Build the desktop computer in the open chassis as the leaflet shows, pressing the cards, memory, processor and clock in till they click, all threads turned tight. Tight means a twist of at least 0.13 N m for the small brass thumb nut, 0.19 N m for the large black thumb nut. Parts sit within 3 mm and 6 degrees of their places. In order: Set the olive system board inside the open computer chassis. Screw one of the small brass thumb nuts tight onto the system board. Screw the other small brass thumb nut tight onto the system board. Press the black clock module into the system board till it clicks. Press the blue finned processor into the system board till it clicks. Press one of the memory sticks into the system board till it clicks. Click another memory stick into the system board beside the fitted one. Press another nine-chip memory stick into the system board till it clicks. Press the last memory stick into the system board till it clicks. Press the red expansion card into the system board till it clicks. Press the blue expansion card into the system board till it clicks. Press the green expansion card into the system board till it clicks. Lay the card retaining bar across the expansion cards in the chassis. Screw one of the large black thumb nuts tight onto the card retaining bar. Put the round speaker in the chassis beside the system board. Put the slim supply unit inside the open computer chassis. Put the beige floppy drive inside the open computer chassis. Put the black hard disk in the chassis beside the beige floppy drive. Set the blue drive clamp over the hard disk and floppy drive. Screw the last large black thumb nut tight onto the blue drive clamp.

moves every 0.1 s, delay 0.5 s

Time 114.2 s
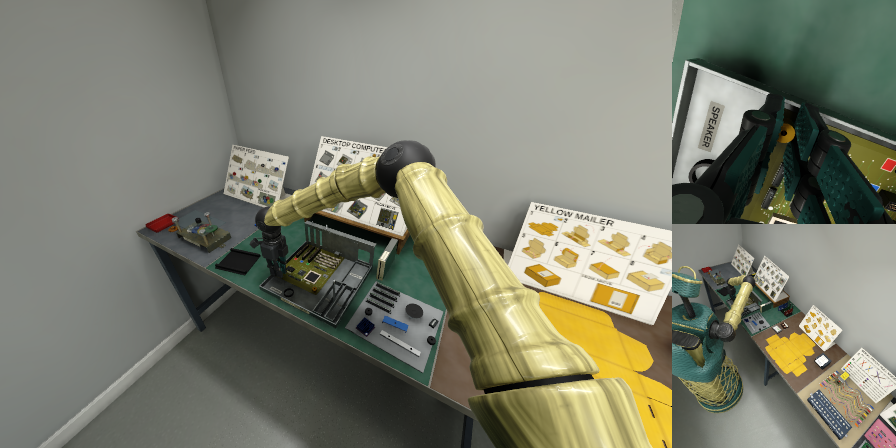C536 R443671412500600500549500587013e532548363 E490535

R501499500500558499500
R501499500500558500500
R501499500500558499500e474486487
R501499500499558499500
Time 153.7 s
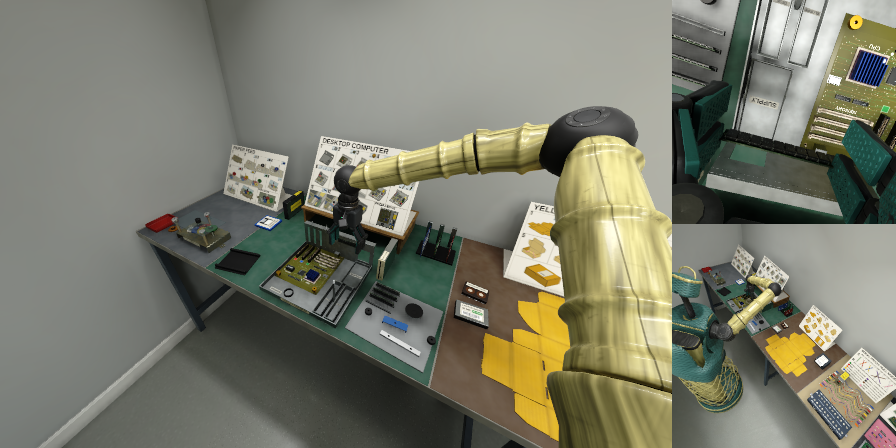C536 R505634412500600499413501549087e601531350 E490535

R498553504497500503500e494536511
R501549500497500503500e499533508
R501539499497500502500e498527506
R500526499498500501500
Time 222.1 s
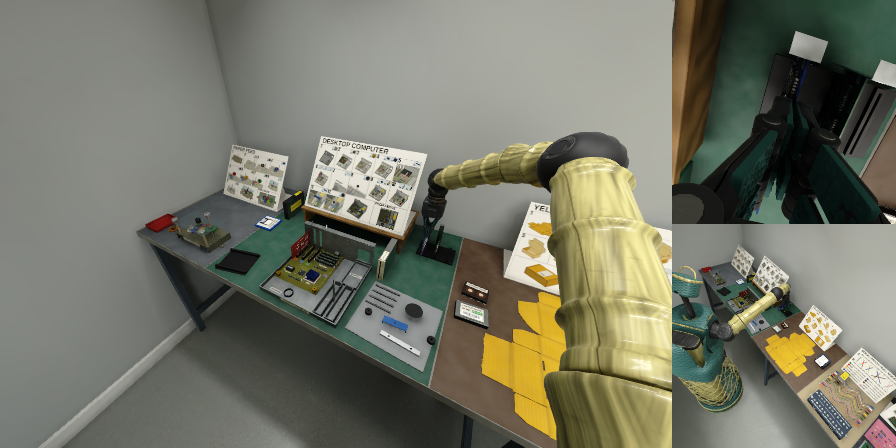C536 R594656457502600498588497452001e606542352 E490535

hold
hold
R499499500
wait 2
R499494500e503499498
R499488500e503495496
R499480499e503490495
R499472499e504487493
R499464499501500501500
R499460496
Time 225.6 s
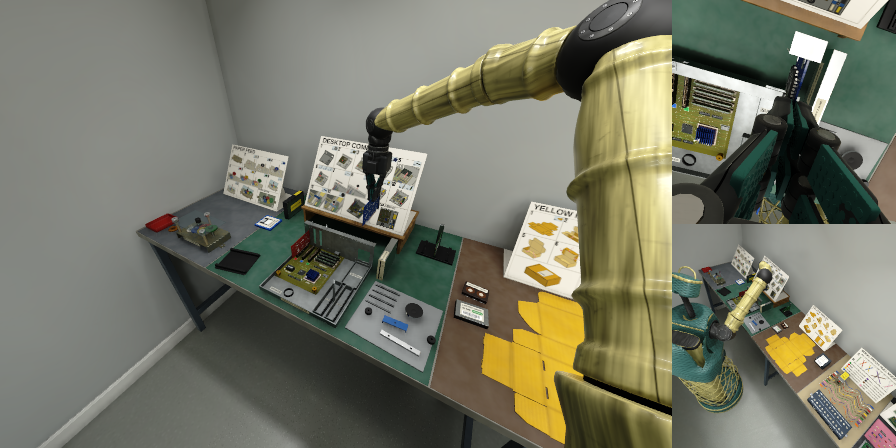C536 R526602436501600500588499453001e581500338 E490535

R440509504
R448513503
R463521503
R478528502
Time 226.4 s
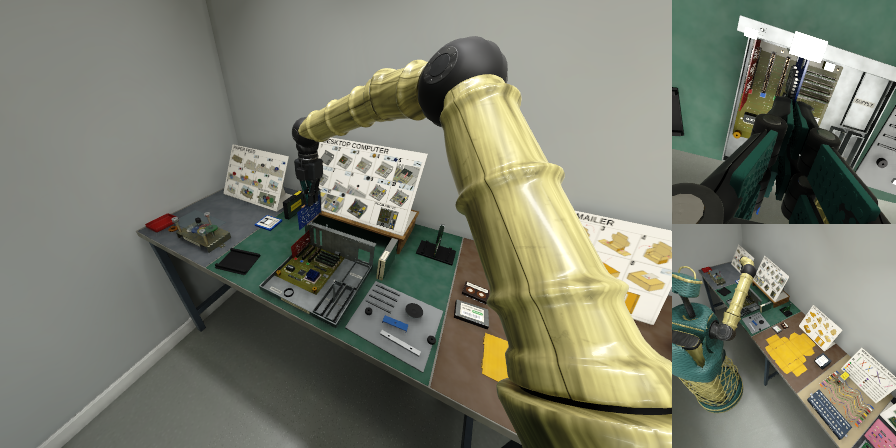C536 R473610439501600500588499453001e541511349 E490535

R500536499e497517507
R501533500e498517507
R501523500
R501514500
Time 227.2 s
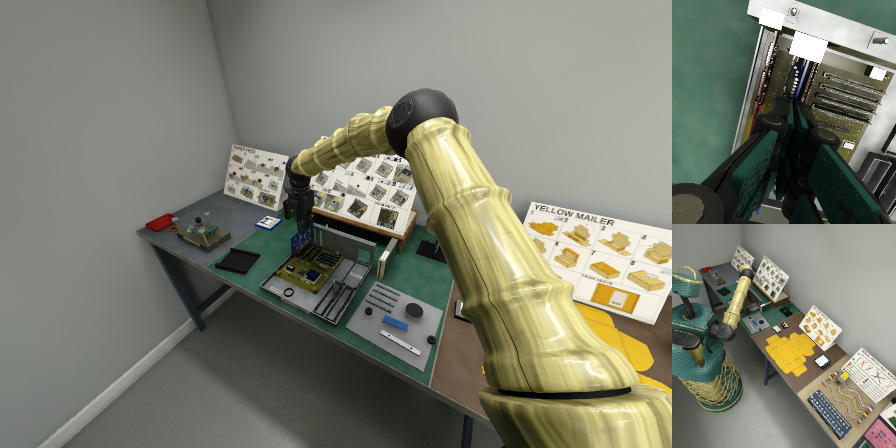C536 R466640439500600500588500453001e534527357 E490535

hold
hold
hold
hold
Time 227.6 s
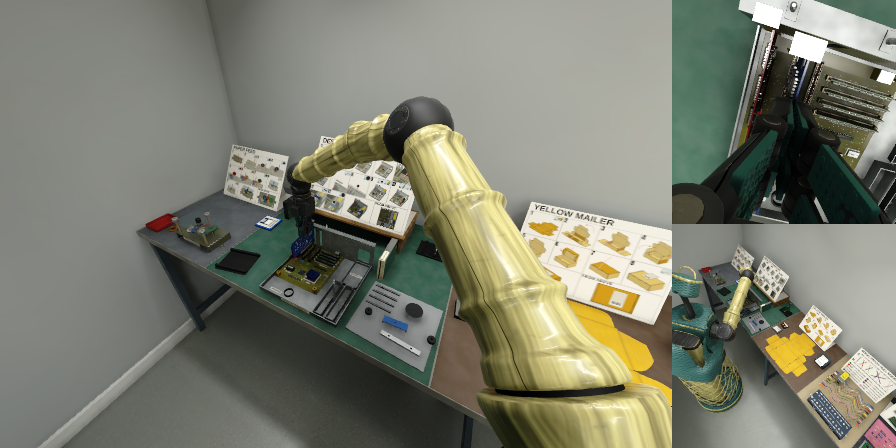C536 R467644439500600500588500453001e534529357 E490535

R502502502
R504505504
R504507505
R504509506
R502509503
R500509501
R500509500
R500509499
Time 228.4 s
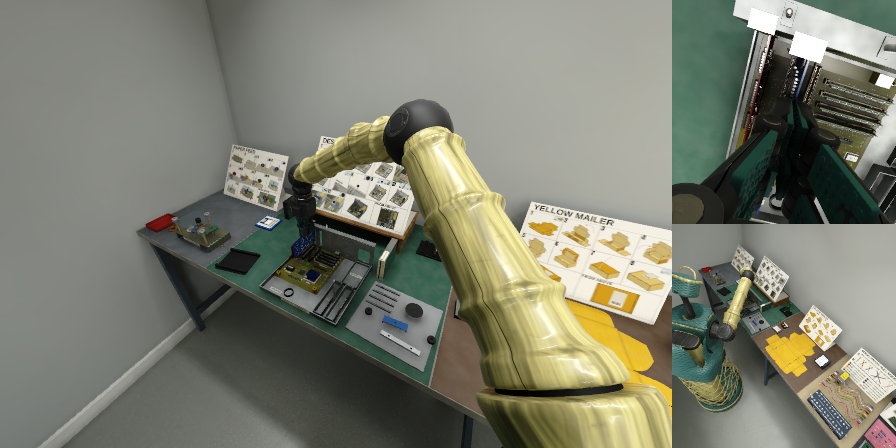C536 R468646441500600500588500453001e534530358 E490535

R500508499
R500511499
hold
hold
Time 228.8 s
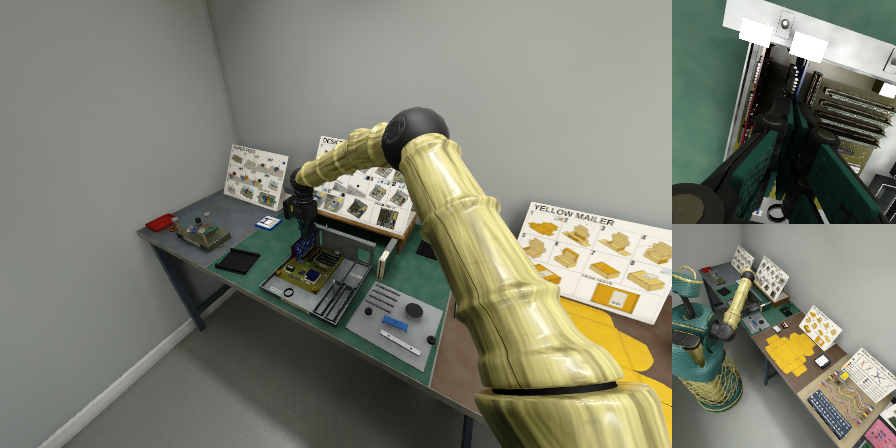C536 R468650442500600500588500453001e533533359 E490535

hold
R501507500
R501503500
R501499500
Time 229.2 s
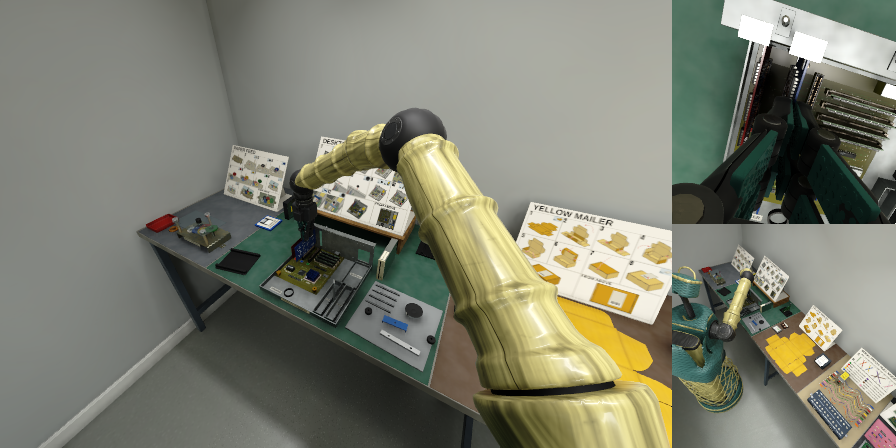C536 R468651443501600502588500452001e532534360 E490535

R500496500
R500496499
R499498498
R499503498
R499508499
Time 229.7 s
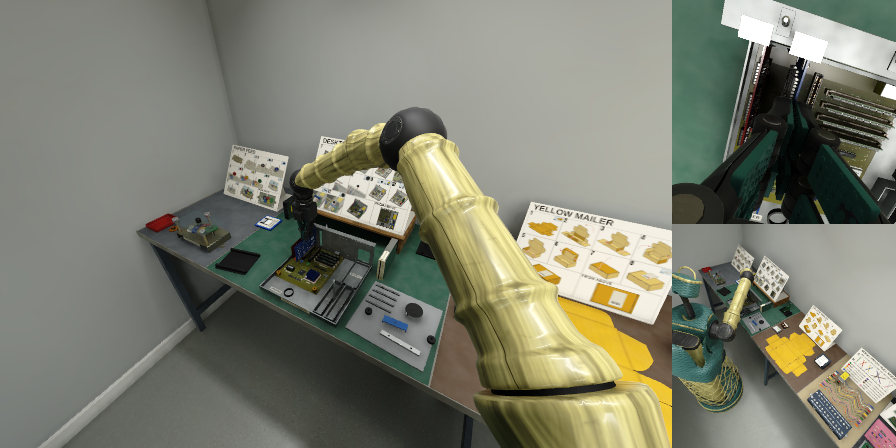C536 R468651442500600501588500453001e533533359 E490535

R500509500
R500507500
R500505499
hold
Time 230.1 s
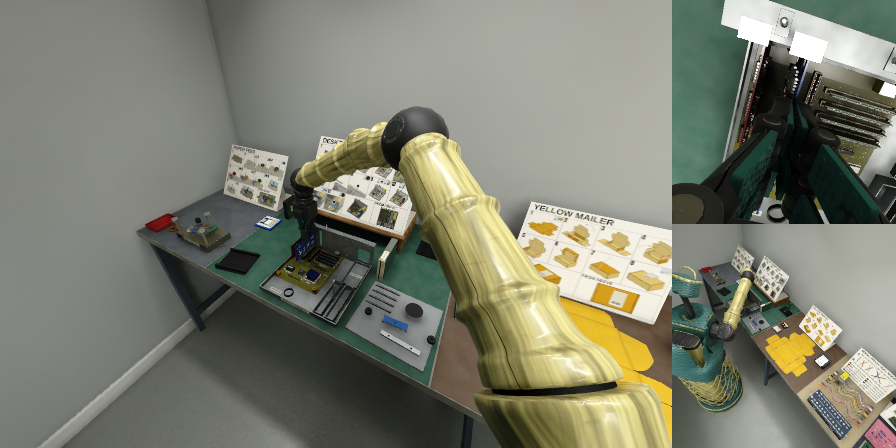C536 R468650442500600500588500453001e533533359 E490535

hold
R500508500e502507503
R500512500e500508503
R500516499e500510504
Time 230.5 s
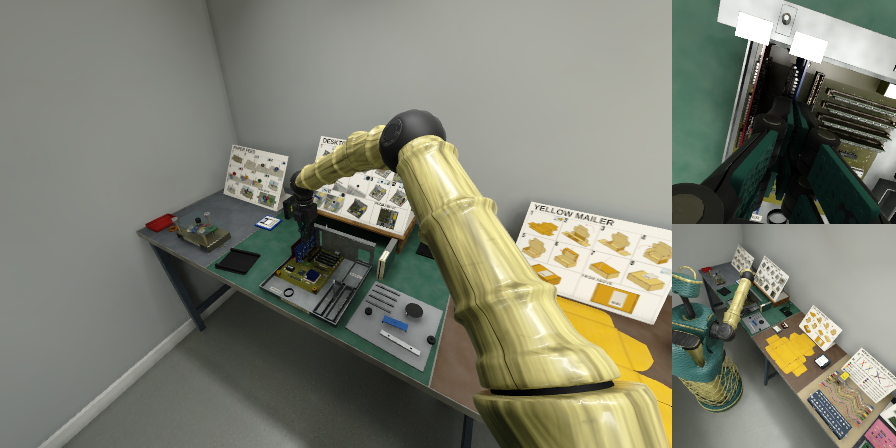C536 R468652442500600500588500453001e532535360 E490535

R500520499
R501523500
R501526500
R500526499499500499500
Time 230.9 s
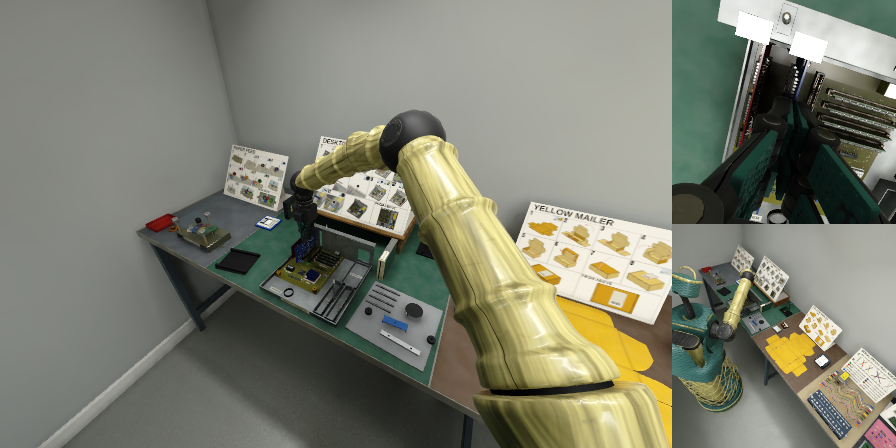C536 R468652442500600500588500453001e533535360 E490535

R500526499
hold
R499526499
hold
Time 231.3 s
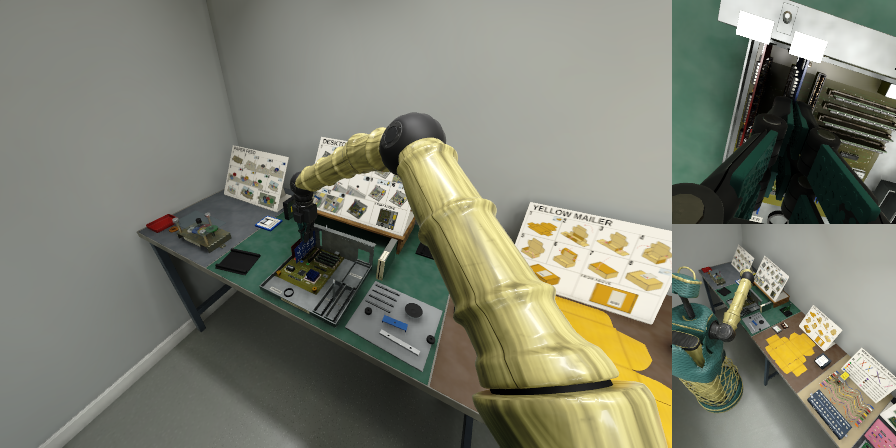C536 R468653443500600501588501453001e533536361 E490535

R499522499
R499518499
R499511499
R499504499
R499499499
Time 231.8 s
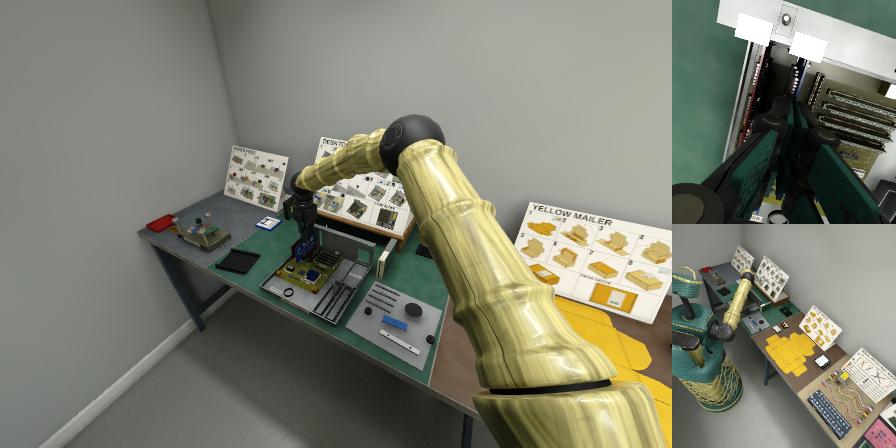C536 R468653443500600500588500453001e532537362 E490535

R500496499
R500495499
hold
hold
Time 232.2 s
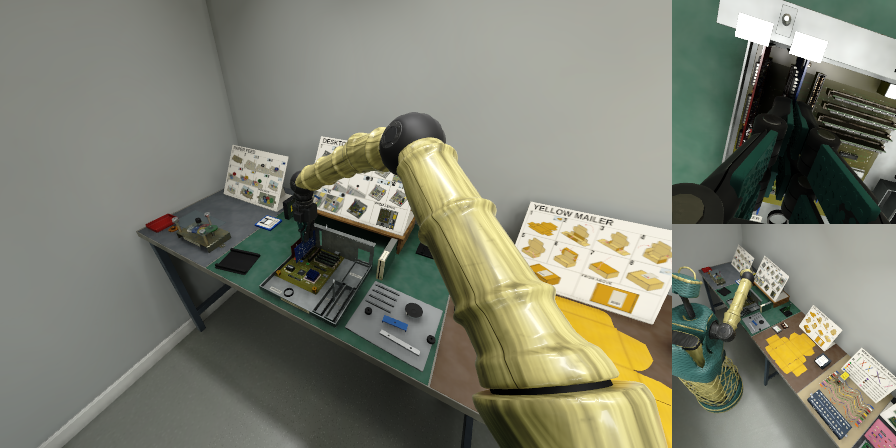C536 R468652442500600500588500453001e533536360 E490535

R500495499500500500510
R500495499500500500507
hold
hold
R500500500
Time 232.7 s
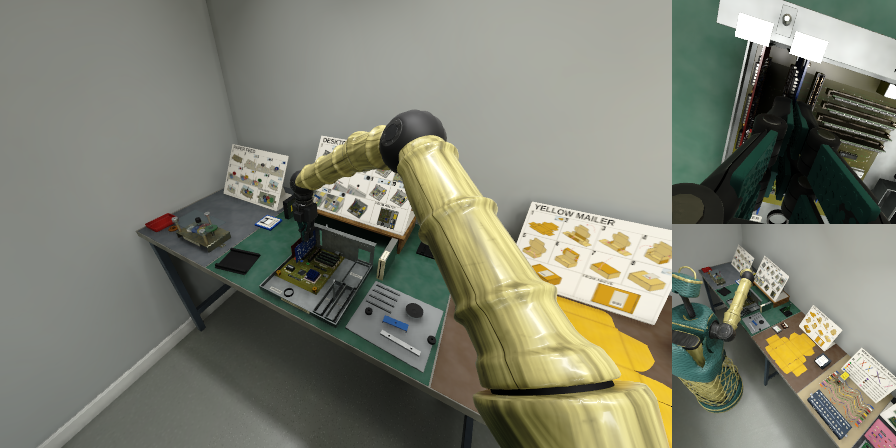C536 R468652442500600500588500453001e533535359 E490535

R500494500
R500484499
R500474499
R500473499e505487496
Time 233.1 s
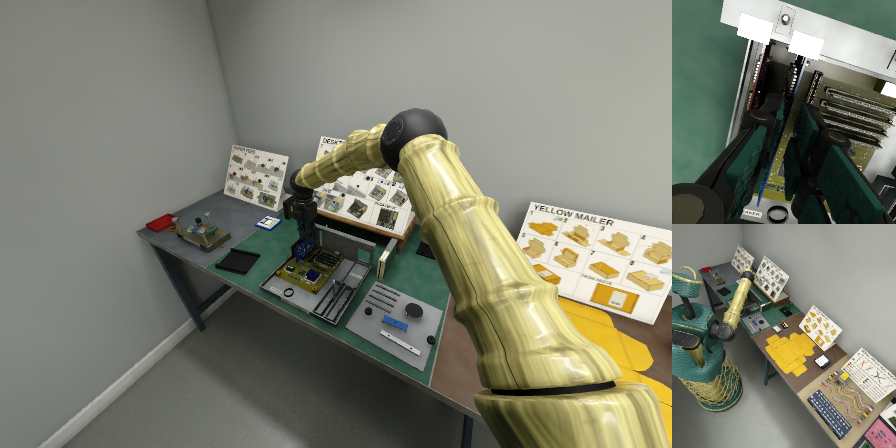C536 R468651442500600500588500453013e533534359 E490535

R500481499
R500490500
hold
hold
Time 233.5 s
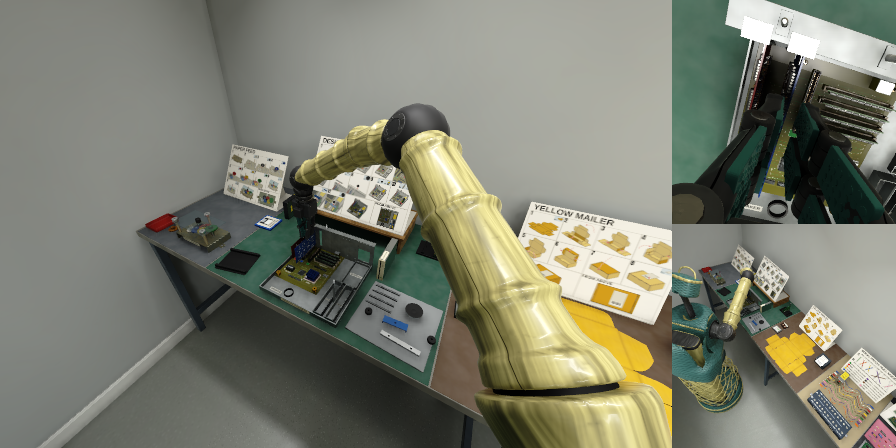C536 R468646442500600500588500453013e533532358 E490535

hold
hold
hold
R500496500
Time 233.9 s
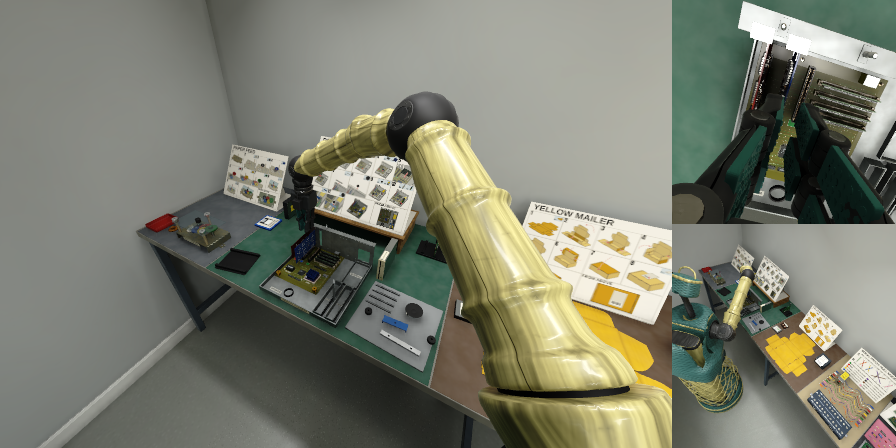C536 R468639442500600500588500453013e535527357 E490535

R501492500500500500540
R507488500500500500540
R514487499500500500540
R525488500501500500528
R535490501e528488497
R545492500
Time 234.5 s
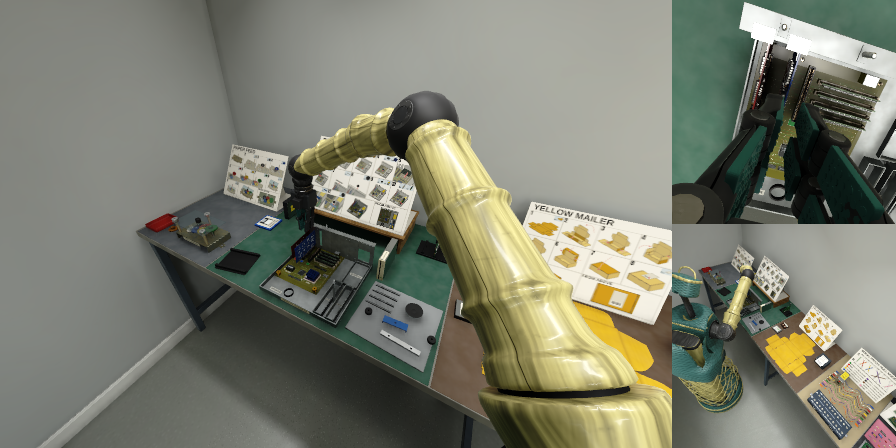C536 R468638442500600500588500453013e535527357 E490535

R551491500
R556489501
R560488501e544489492
R564488500e547491492
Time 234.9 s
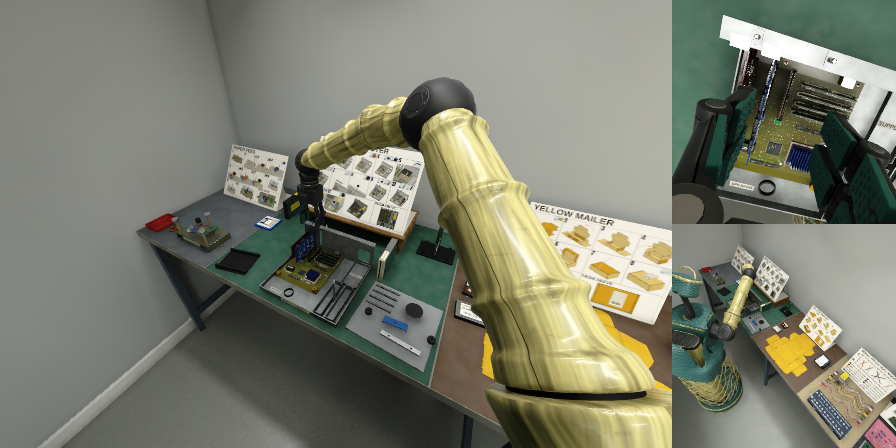C536 R477633442500600501588500453055e540522355 E490535

R564488500e545491489
R563488500e542492488
R562488500e541494487
R562488500e540496487
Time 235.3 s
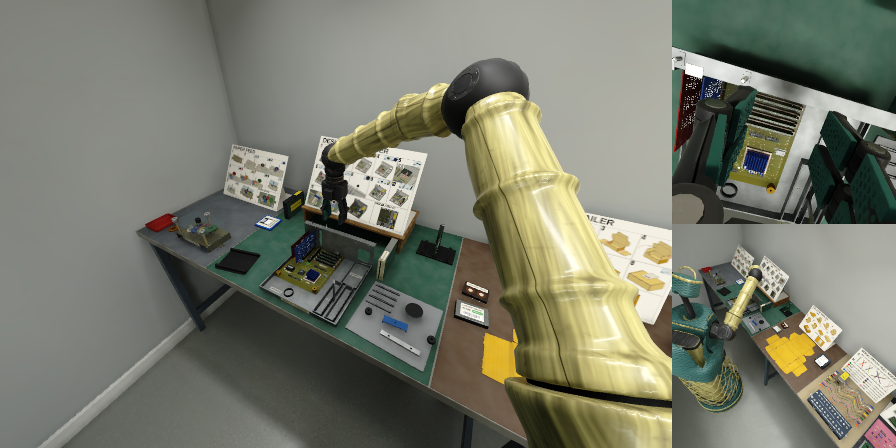C536 R499629443500600501588500453055e556516353 E490535

R563488501e538497486
R563488501e537499486
R563488501e536501486
R562491500e534503487
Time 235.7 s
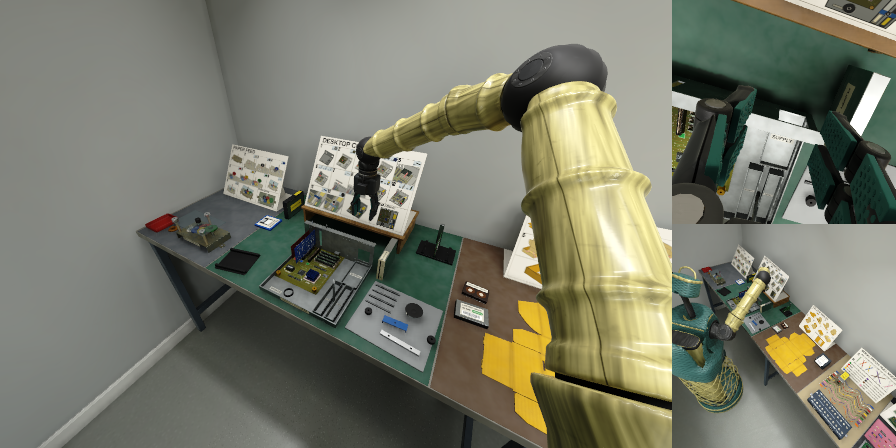C536 R527624443500600501588500453055e576512348 E490535

R562495500e532505488
R560506500e530510491
R556518501e527516495
R546531501e521520500
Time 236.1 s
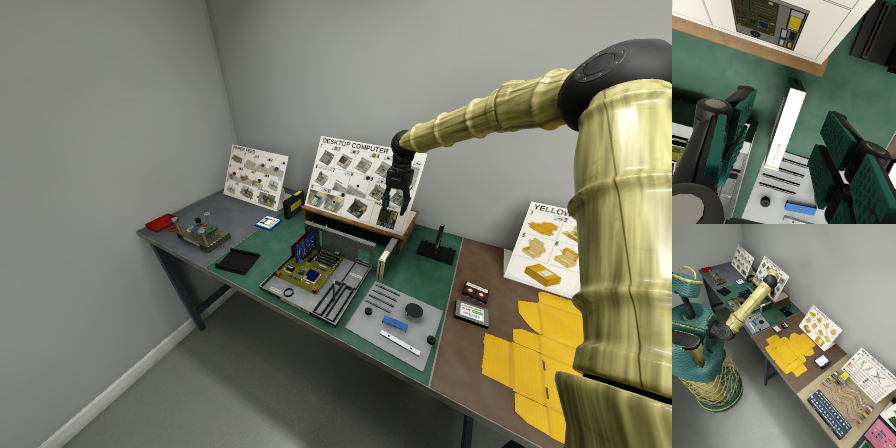C536 R555618444500600501588500453055e594511342 E490535

R535539500e515522504
R526537500e511521505
R522532500
R517525500500501500500
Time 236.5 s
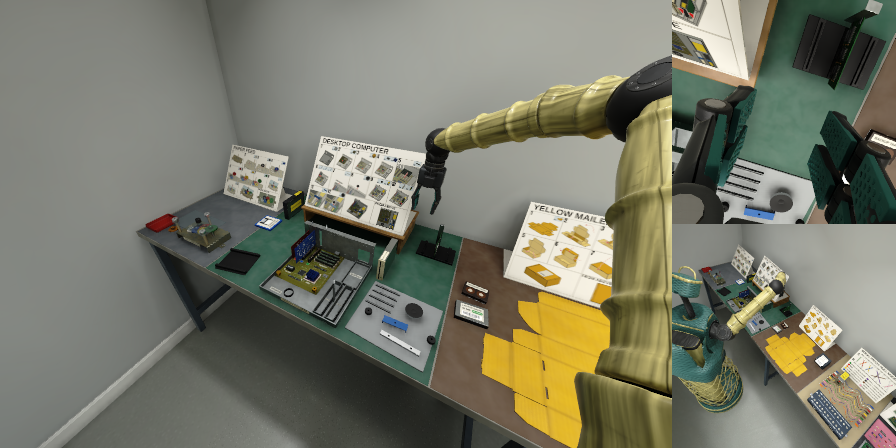C536 R582619445500600500588500453055e609514337 E490535

R513520499
R508513500
R503508500
hold
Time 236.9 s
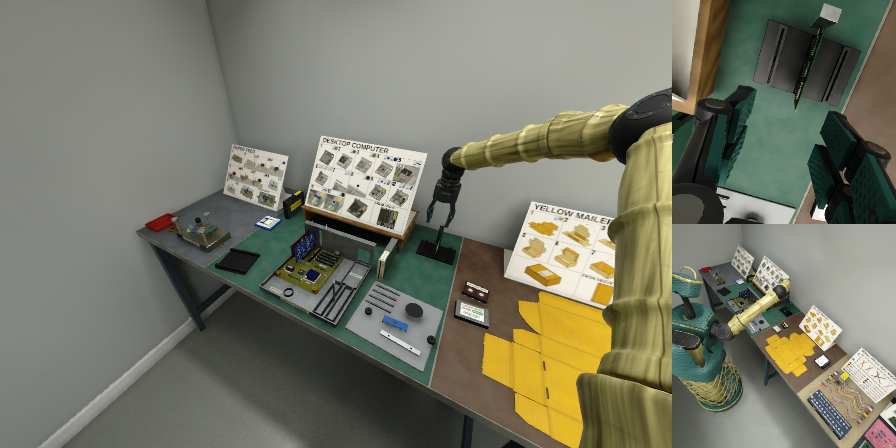C536 R597634445500600500588500453055e616523338 E490535

R499500499
hold
hold
hold
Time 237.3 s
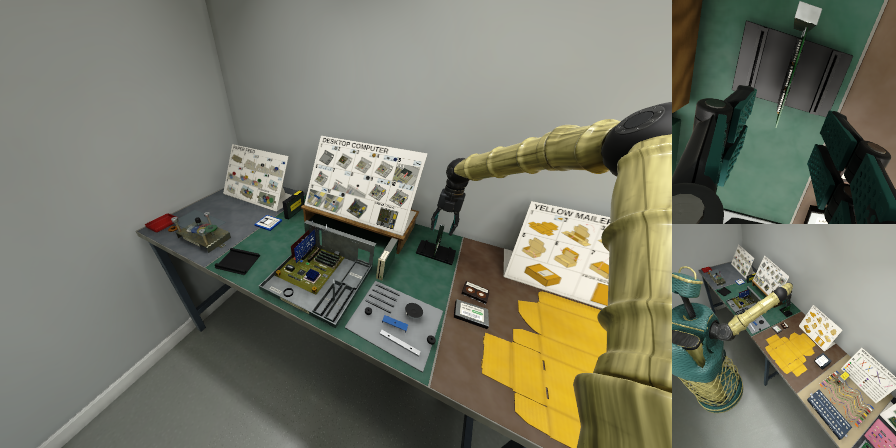C536 R602643445500600500588500452055e618528340 E490535

hold
hold
R498499500
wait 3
R501503501500500499460
R502508504
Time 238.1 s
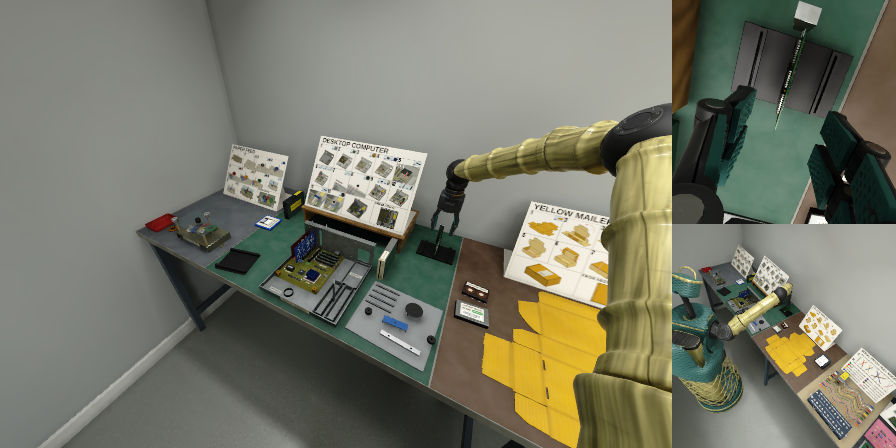C536 R603643445500600500588500452055e618529340 E490535

R504517508499499499500
R506523511499499498500
R505523511e495520512
R503519507500500499500
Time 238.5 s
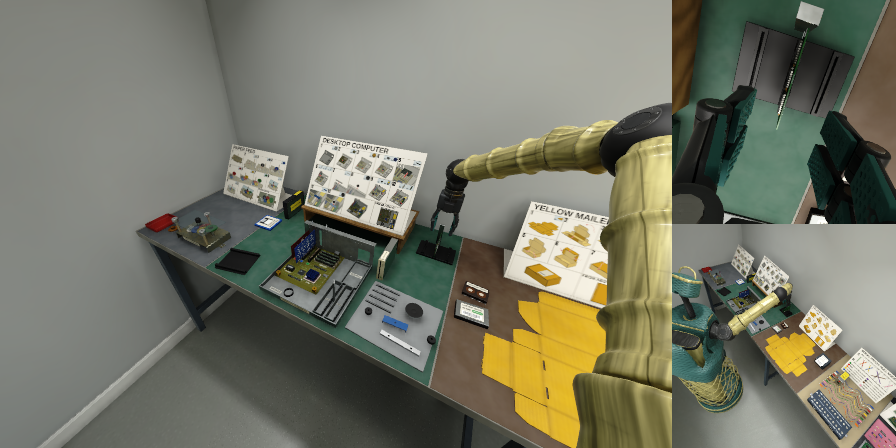C536 R602643445500600500588500452055e618528340 E490535

R502515503
R500514501
R500512500
R500510499
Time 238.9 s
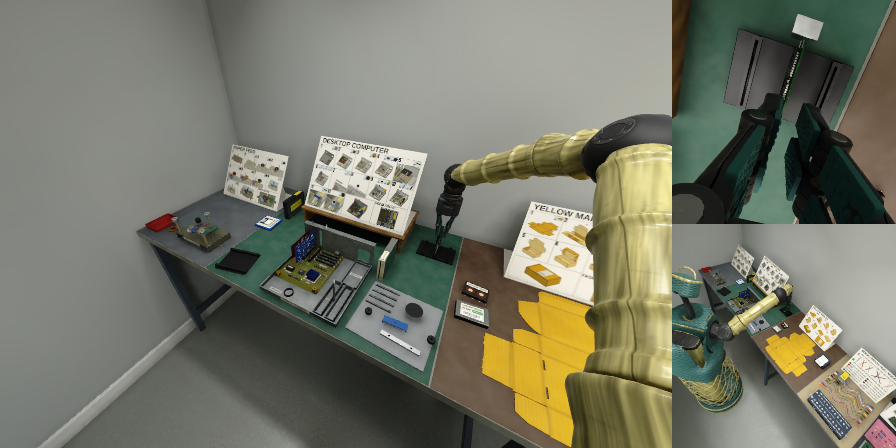C536 R604650449502600499588498453015e615534344 E490535

hold
R499500499
R499499500500500500485
hold
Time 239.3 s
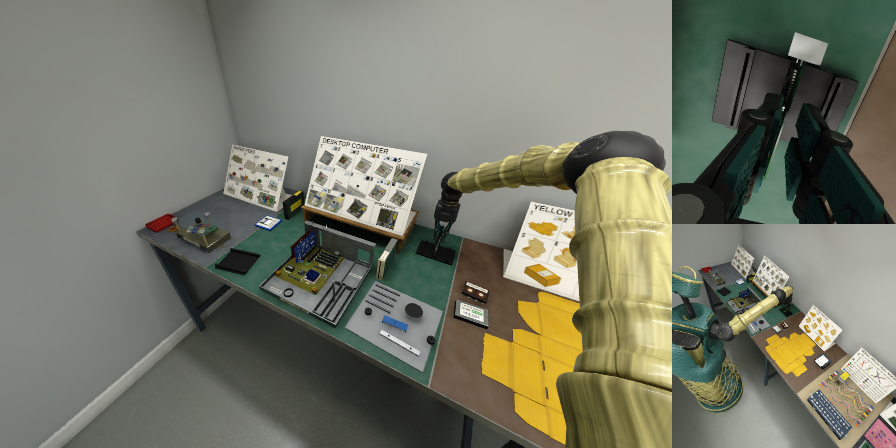C536 R605658451503600498588497453015e614540348 E490535

hold
hold
hold
R499499499
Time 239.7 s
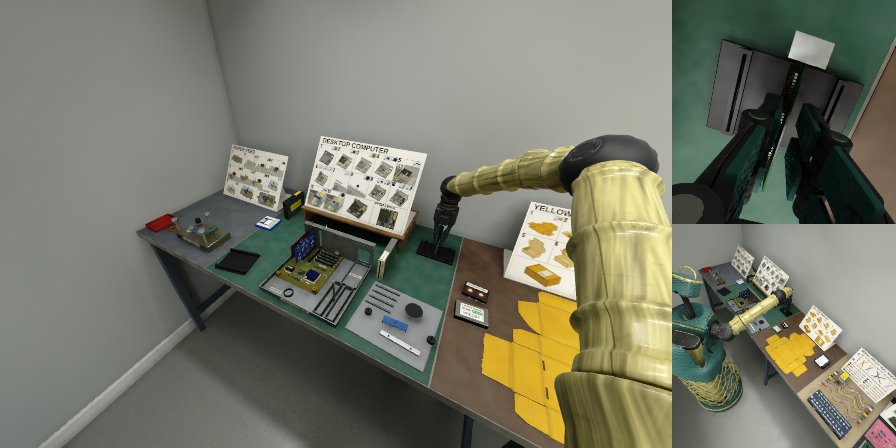C536 R605661451503600499588497453015e613542348 E490535

hold
hold
R499494499
R499488499
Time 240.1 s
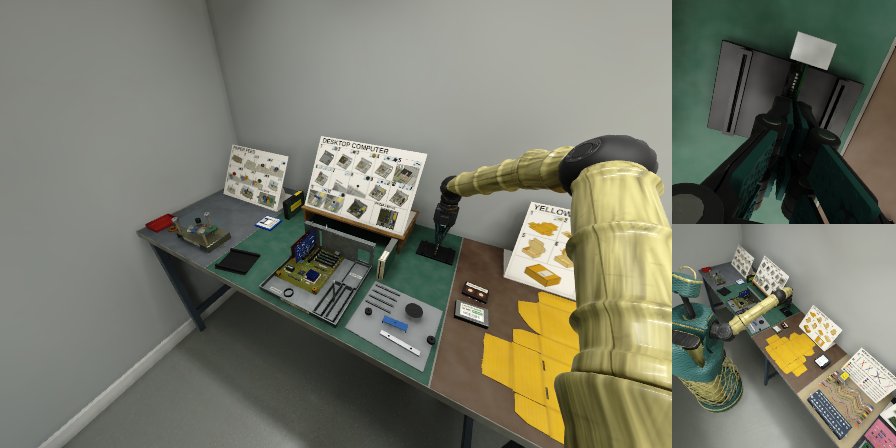C536 R605661451503600499588497452001e613542348 E490535

R499480500
R499473500501500500500
R498465499501500501500e508484489
R497457499501500502500
R494449499501500502500
R491441498
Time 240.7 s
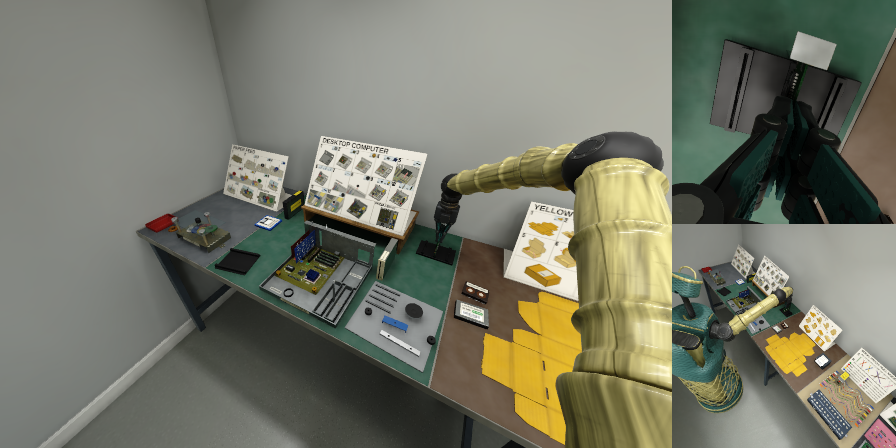C536 R605658450503600498588497453001e614540347 E490535

R488436498e497471486
R487435498e496473487
R488436498e494474488
R487436499e492474489
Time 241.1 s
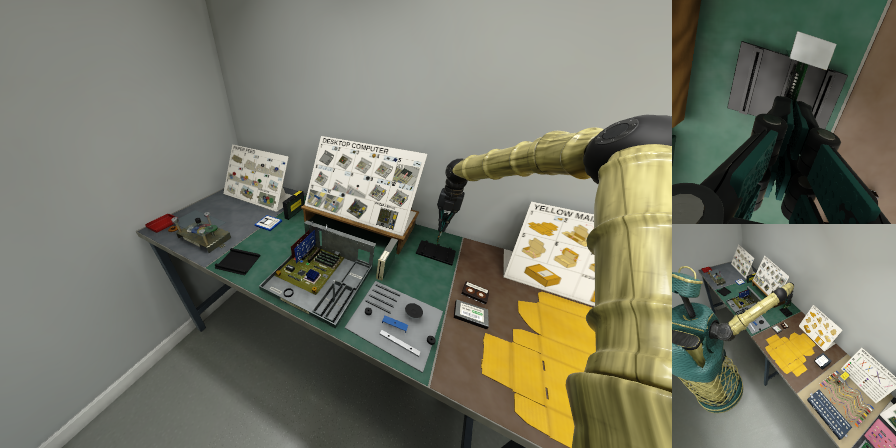C536 R604642451501600500588500453001e616533343 E490535

R483438498e489476491
R477441498e486476492
R463455496e481479496
R449472495e478481499
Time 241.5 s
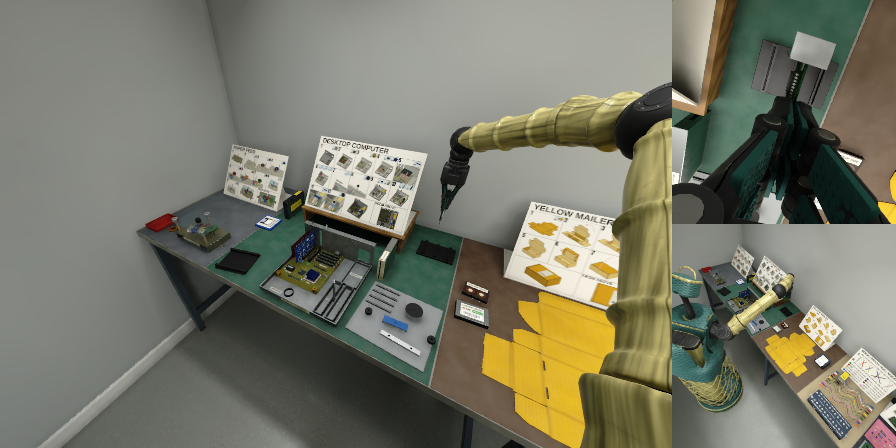C536 R600615450500600501588500453001e616520337 E490535

R440493495e475486503
R438507495e474490507
R438516493e474494509
R438516493e473496510
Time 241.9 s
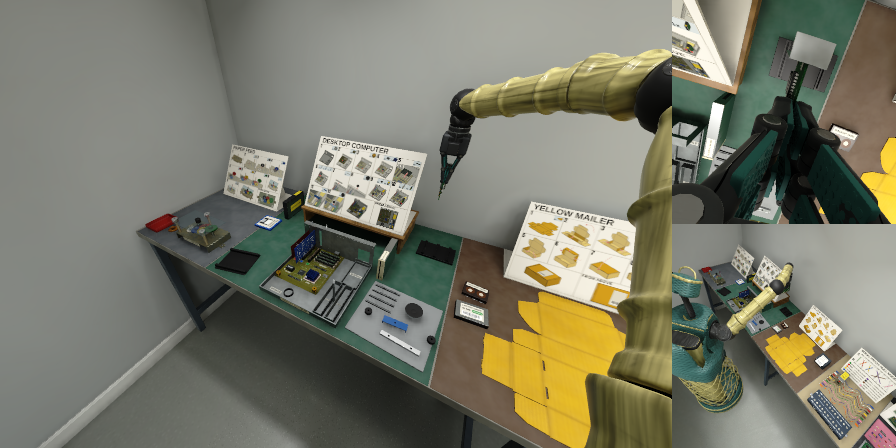C536 R592589449500600501588500453001e612509332 E490535

R438516494e471498511
R438516494500499500500e469499511
R437517493e467500512
R437517494e465501512
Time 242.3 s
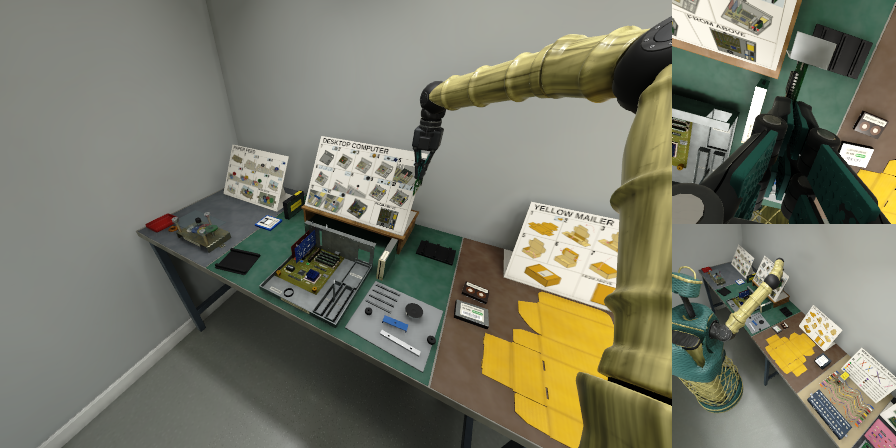C536 R566587446501600500588499453001e601503333 E490535

R438517494e464502512
R439517493e464504511
R439516493e462505510
R439517494e461507511
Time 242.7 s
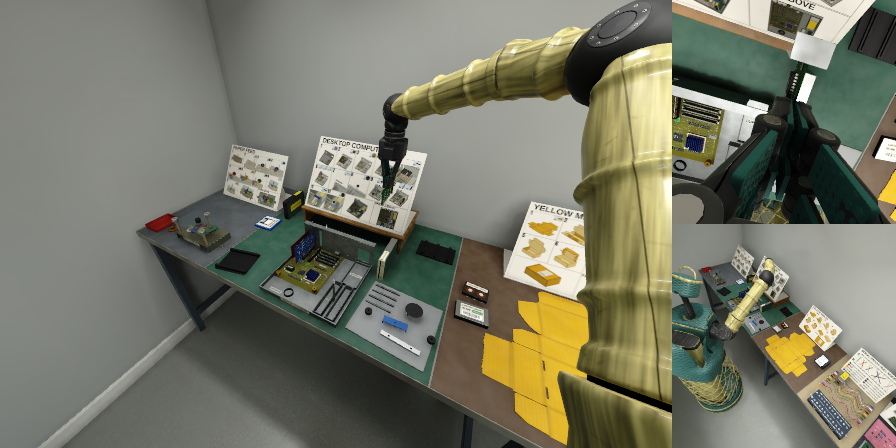C536 R539595443501600500588499453001e588501338 E490535

R438516494e460509511
R439517494
R445519494
R453521495
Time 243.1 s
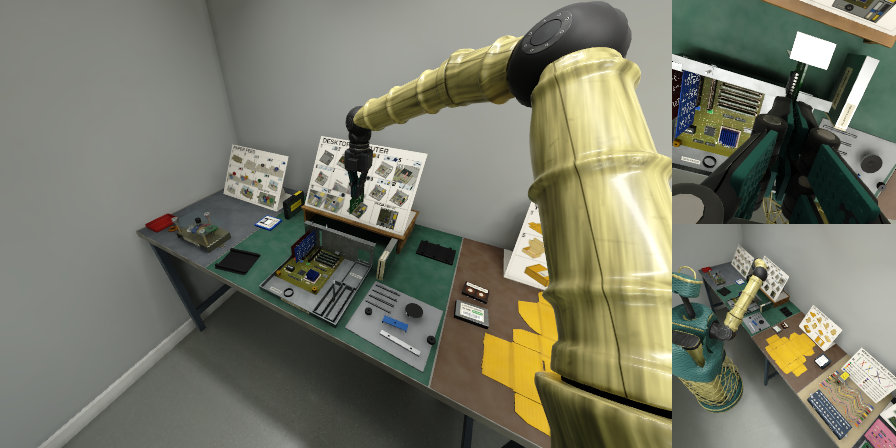C536 R512603440501600500588499453001e571502342 E490535

R468526497e478516509
R483532498
R493535500500500501500
R498536500
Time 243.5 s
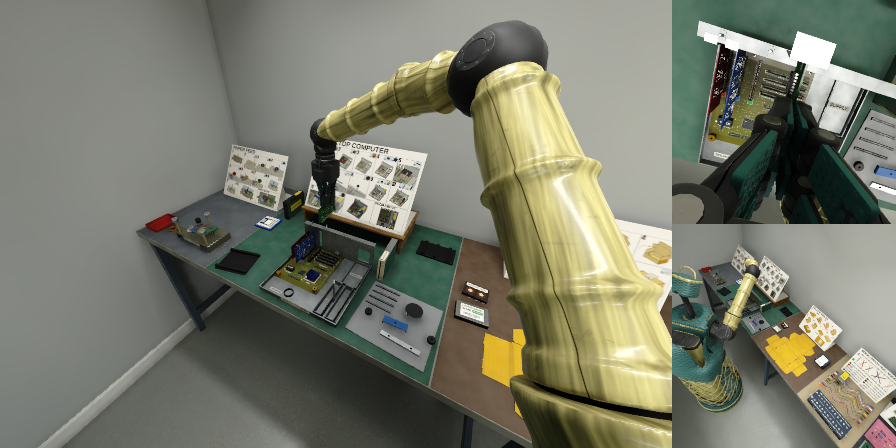C536 R486610437501600500588499453001e553506347 E490535

R499536500
R500537499e497519510
R501535500e499519509
R501532500e498517508
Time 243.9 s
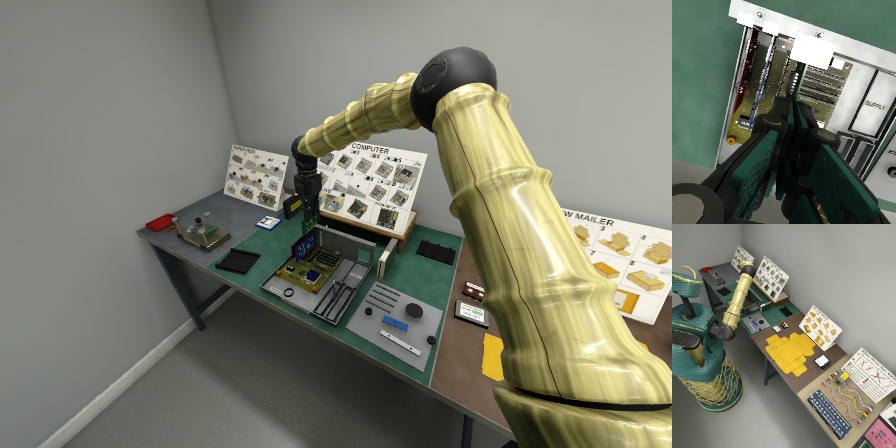C536 R474623436501600500589499453001e542513350 E490535

R500523500
R500514499
R500506499
hold
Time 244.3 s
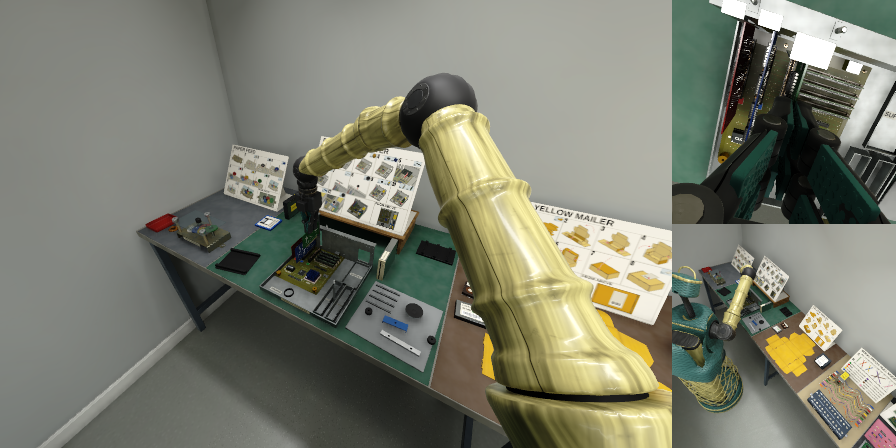C536 R473640436501600500588499453001e539521354 E490535

hold
hold
hold
hold
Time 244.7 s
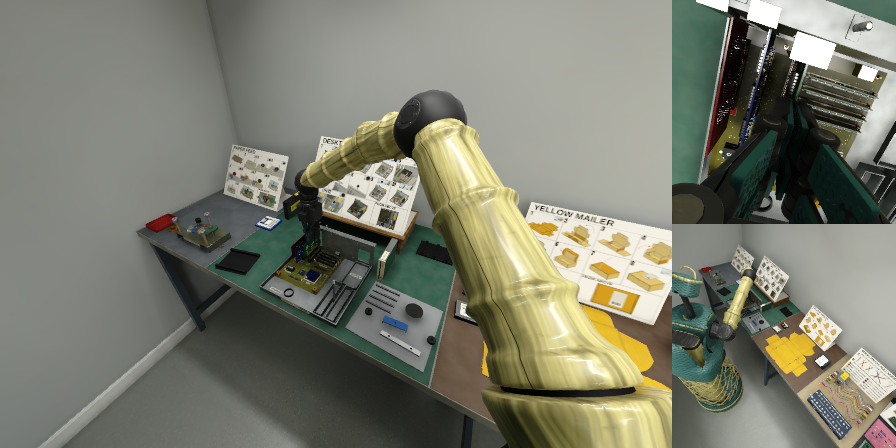C536 R474649436501600500589499453001e538527357 E490535

hold
R501499500
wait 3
R501502502
R502505504
